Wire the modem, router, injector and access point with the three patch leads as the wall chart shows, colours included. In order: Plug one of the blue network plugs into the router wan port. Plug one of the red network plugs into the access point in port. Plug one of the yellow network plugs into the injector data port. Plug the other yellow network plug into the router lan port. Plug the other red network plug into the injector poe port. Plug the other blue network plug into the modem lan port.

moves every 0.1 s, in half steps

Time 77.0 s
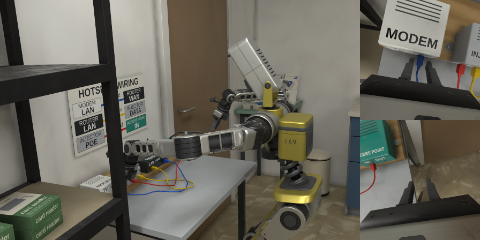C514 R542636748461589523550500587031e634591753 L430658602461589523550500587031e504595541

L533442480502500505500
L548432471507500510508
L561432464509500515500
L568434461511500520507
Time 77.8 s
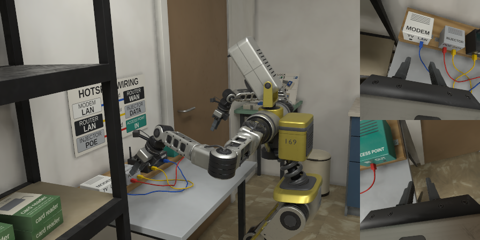C514 R542636748461589523550500587031e634591753 L453632588442575532549501587047e531603518

L511490496501502503500
L501500498500502500503
hold
hold
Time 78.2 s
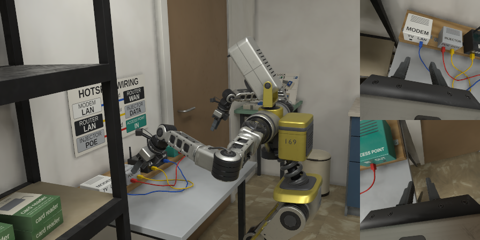C514 R542636748461589523550500587031e634591753 L454630588442574533550501587050e533604517

hold
hold
hold
hold
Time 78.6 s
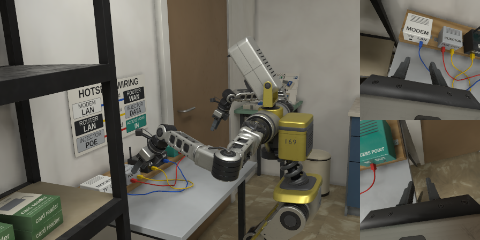C514 R542636748461589523550500587031e634591753 L454631588442574533550501587050e533604517

hold
hold
hold
hold
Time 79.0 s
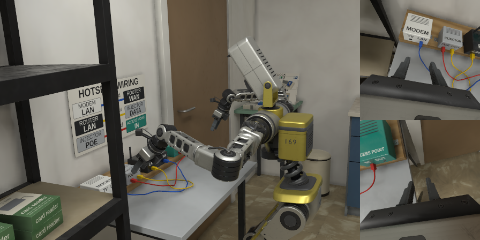C514 R542636748461589523550500587031e634591753 L454631588442574533550501587050e533604517

done
